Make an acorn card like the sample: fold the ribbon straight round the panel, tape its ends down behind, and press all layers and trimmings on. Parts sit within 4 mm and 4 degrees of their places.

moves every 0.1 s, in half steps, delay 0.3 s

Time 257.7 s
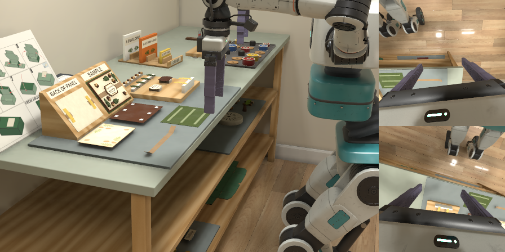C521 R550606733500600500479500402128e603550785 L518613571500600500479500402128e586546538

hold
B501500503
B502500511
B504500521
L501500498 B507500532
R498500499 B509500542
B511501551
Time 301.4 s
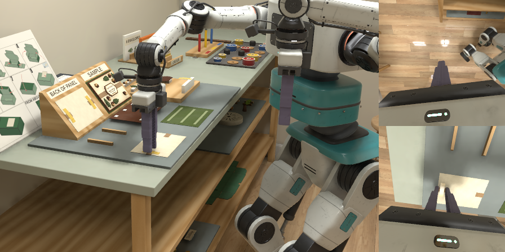C521 R476655594500600500531500595012e505574663 L556611533500600500516500599000e629555522

R500506500
R500516500
R500518500
R500510500
R500502500
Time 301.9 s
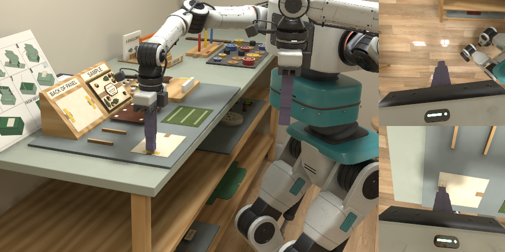C521 R477655594500600500531500595000e504574663 L556611533500600500516500599000e629555522

R500494500
R511490496
R528492489
R530504488
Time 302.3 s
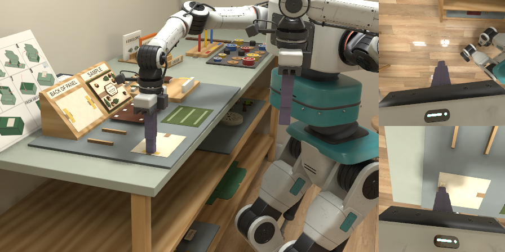C521 R477656594500600500531500595000e504575663 L556611533500600500516500599000e629555522

R516514494
R504516500
hold
R502504501
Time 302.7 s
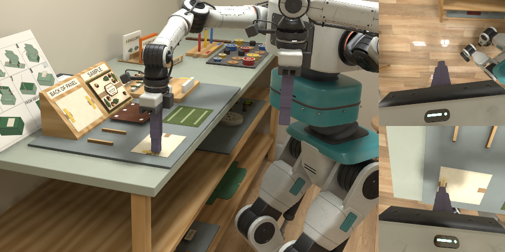C521 R481656592500600500531500595000e505574662 L556611533500600500516500599000e629555522

R502496501
R480490508
R441492520
R436504522
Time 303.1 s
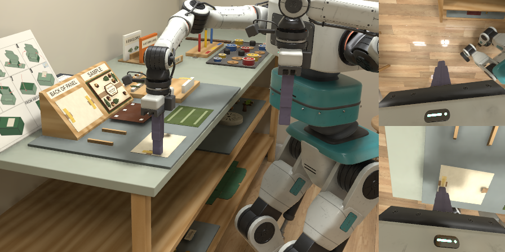C521 R482657592499600500531501595000e505574662 L556611533500600500516500599000e629555522

R466516510
R493514501502500501500
hold
hold
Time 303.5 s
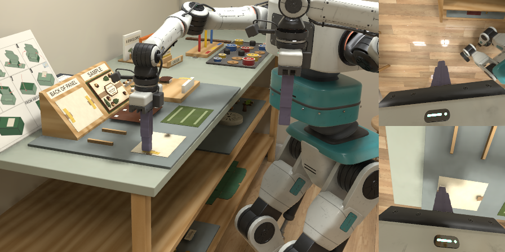C521 R473656595500600500531500595000e504576663 L556611533500600500516500599000e629555522

hold
R500496500
R500482509500500500529
R500470545500496500500
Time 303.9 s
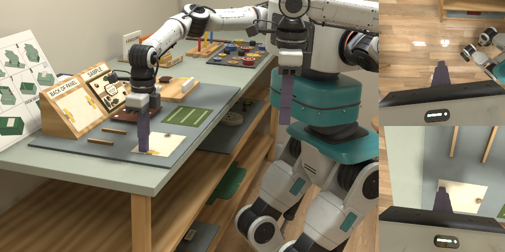C521 R472657596500600500531500595000e505577662 L556611533500600500516500599000e629555522

R504466587499494502500
R506466621500490500500
R508468635501488498500
R508470639501488498500e488456643
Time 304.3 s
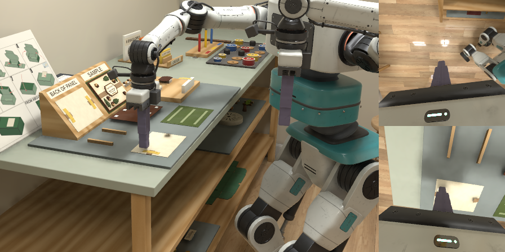C521 R472653600500600501530499595001e502573667 L556611533500600500515499599000e629555522

R509470642501488498500
R509470642501488498500
R508470644501488498500
R508470644501490498500
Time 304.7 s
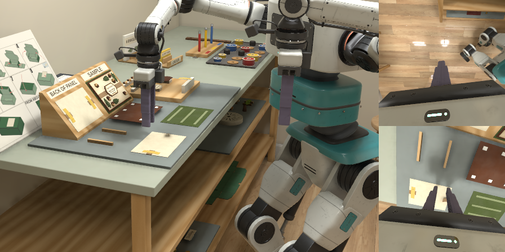C521 R473646627499600500522500598029e496562698 L556611533500600501516499599000e629555522

R508470644504490497500
R506470643504488497500
R507470641503488499500e564524611
R507470641503488499500e572530604
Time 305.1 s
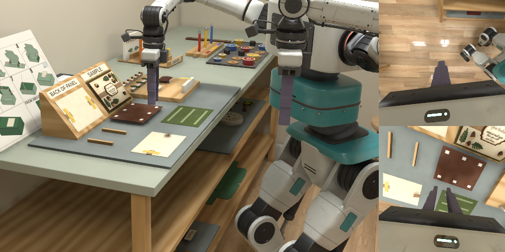C521 R475640658499600499514501599029e501560729 L556611533500600501516499599000e629555522

R507472632503488499500
R506480603503492499500
R504486569503494499500
R502492537
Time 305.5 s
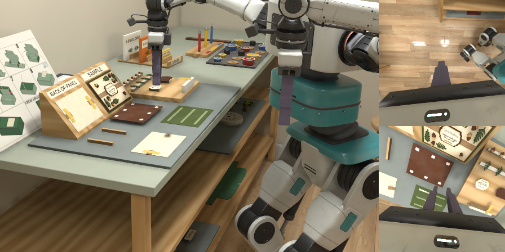C521 R476633689499600499505501600029e515566754 L556611533500600501516499599000e629555522

hold
hold
hold
B500500499
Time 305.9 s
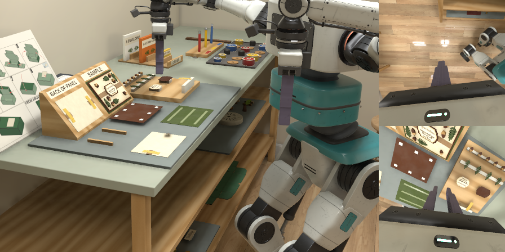C521 R477630705499600499500501600029e524573764 L556611533500600500515500599000e629555522

B500500490
B500500474
R499500502 L499500502 B500500456
R501500503 B500500444
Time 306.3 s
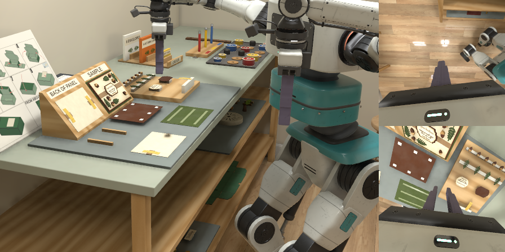C521 R477630705500600500500500600029e524572764 L556611533500600500516500599000e629555522

R501500503 L497500501 B500500438
B500500438
B500500445
B500500458
